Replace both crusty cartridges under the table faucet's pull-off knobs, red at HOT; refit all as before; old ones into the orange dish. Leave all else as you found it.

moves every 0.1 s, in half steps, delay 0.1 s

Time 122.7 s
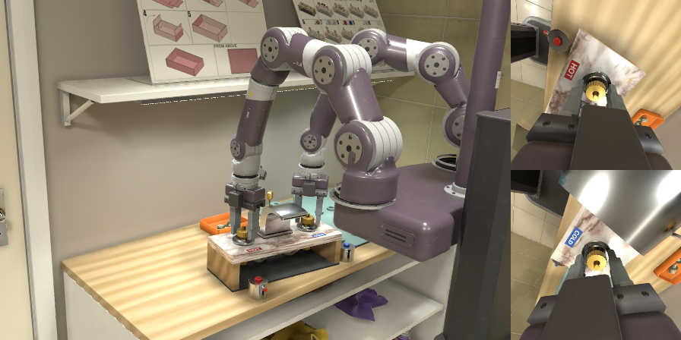C517 R543641605500600500400500507045e571522594 L498641579500600500415501553045e518521556

R502498501500394500500 L503498500502394501500
R500498500500392500500 L503498500502392501500
R501498498499400502500 L501498498499400502500
R503498500499438502500 L501498498499440502500
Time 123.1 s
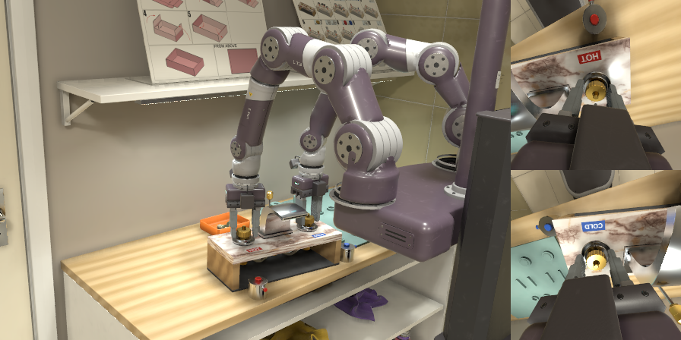C517 R543641605501600500426501433045e571522594 L498641579500600500403500475045e518521555

R503498500 L503498500500480500500
hold
hold
R501500498500544500460 L501498498500544500460
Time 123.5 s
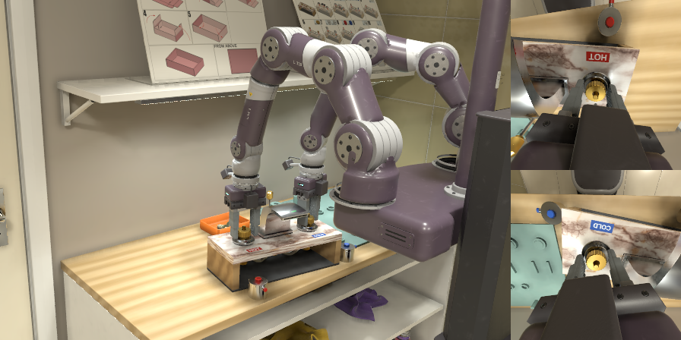C517 R543641605500600500439500421045e572522594 L498641579500600500409500459045e518521556

R503500500500588500460 L501498498500588500460
R503498500500602500460 L503498500500602500460
R503498500500604500490 L503498500501604498500
R503498500501604498490 L503498500501604498500
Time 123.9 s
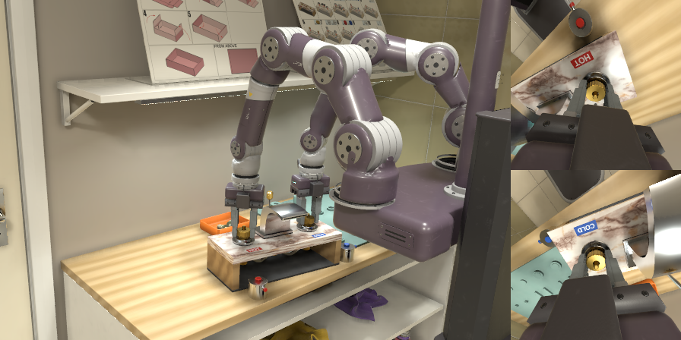C517 R543641605500600500404500471034e571522594 L498641579500600500402500519035e518521556

R503498500501604498490 L504498498501604498500
R503498500500604500500 L504498498501604498500
R503498500500604500500 L504498498501604498500
R503498500500604500500 L504498498501602498500
